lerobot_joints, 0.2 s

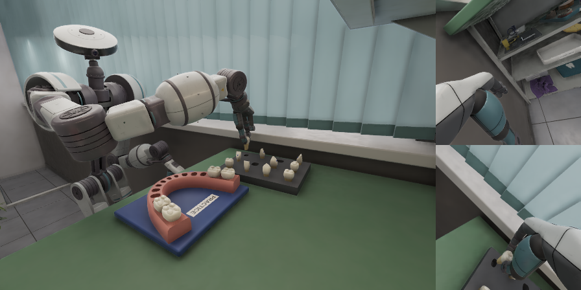R joints 92 28 -71 85 91 -68 -30, 763 32 1195, 15 -3 -99, 16 99 -1, 9, tips 21 37 153, 23 80 155, 9 54 83. L joints -17 3 -12 141 -10 -77 11, 354 126 846, 0 0 -100, -100 0 0, 119, tips 21 14 152, 30 -130 154, 6 -130 154. Torso joints 553. Base. Camera 933 -763 1423, -33 89 -30, 94 34 -4
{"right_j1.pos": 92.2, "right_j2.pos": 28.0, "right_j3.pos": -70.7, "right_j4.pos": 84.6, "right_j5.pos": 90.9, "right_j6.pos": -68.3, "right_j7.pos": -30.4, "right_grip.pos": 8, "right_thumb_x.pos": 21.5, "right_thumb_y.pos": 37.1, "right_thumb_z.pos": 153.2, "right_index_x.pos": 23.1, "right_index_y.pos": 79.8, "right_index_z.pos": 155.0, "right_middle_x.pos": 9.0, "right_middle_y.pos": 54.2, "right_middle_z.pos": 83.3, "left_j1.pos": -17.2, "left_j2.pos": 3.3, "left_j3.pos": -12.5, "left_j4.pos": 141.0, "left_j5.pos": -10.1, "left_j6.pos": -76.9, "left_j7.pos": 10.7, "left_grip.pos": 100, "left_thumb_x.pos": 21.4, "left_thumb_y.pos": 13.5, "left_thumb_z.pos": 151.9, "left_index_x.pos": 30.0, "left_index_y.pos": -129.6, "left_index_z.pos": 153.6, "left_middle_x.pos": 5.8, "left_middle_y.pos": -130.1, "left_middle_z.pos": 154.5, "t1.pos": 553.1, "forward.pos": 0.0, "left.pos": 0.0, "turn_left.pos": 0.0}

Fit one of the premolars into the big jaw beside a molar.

{"right_j1.pos": 93.7, "right_j2.pos": 29.3, "right_j3.pos": -69.3, "right_j4.pos": 84.4, "right_j5.pos": 94.6, "right_j6.pos": -71.1, "right_j7.pos": -33.5, "right_grip.pos": 0, "right_thumb_x.pos": 22.8, "right_thumb_y.pos": 58.3, "right_thumb_z.pos": 147.2, "right_index_x.pos": 26.6, "right_index_y.pos": 58.5, "right_index_z.pos": 148.1, "right_middle_x.pos": 8.9, "right_middle_y.pos": 53.9, "right_middle_z.pos": 80.7, "left_j1.pos": -17.1, "left_j2.pos": 3.3, "left_j3.pos": -12.5, "left_j4.pos": 141.0, "left_j5.pos": -10.2, "left_j6.pos": -76.9, "left_j7.pos": 10.7, "left_grip.pos": 100, "left_thumb_x.pos": 21.4, "left_thumb_y.pos": 13.5, "left_thumb_z.pos": 152.0, "left_index_x.pos": 30.0, "left_index_y.pos": -129.5, "left_index_z.pos": 153.6, "left_middle_x.pos": 5.8, "left_middle_y.pos": -130.1, "left_middle_z.pos": 154.5, "t1.pos": 552.9, "forward.pos": 0.1, "left.pos": 0.0, "turn_left.pos": 0.0}
